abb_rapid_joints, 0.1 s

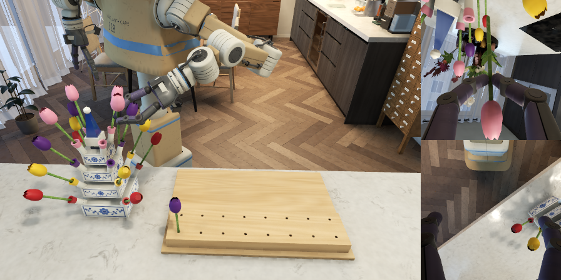R joints 116 -16 -90 87 -84 25 104, 282 37 340, 0 0 -100, 0 100 0, 126, tips 0 -74 146, 0 74 147. L joints -40 62 60 120 -52 9 1, 398 456 369, 82 -39 -42, 29 92 -28, 1, tips 0 8 146, 0 -9 147. Torso joints 742. Base. Camera 678 1019 714, -59 -57 -57, -69 73 0
T_ROB_R: MoveAbsJ [116.1,-15.9,-89.5,86.7,-84.4,25.3,103.9], vmax, fine, tool0;
T_ROB_R: g_MoveTo 126.1;
T_ROB_R: Set_thumb [0.0,-74.4,146.1];
T_ROB_R: Set_index [0.0,73.6,146.7];
T_ROB_L: MoveAbsJ [-39.7,61.6,59.6,119.7,-51.9,8.8,1.4], vmax, fine, tool0;
T_ROB_L: g_MoveTo 1.1;
T_ROB_L: Set_thumb [0.0,8.4,146.4];
T_ROB_L: Set_index [0.0,-9.3,146.8];
Set_torso [742.1];
Set_base [0.0,0.0,0.0];

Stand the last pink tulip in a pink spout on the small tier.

T_ROB_R: MoveAbsJ [116.1,-15.8,-89.4,86.8,-84.4,25.3,104.0], vmax, fine, tool0;
T_ROB_L: MoveAbsJ [-36.3,66.4,54.1,122.5,-48.2,5.4,6.9], vmax, fine, tool0;
T_ROB_L: g_MoveTo 0.0;
T_ROB_L: Set_thumb [0.0,3.2,144.4];
T_ROB_L: Set_index [0.0,0.4,142.9];
Set_base [-0.1,0.1,0.0];
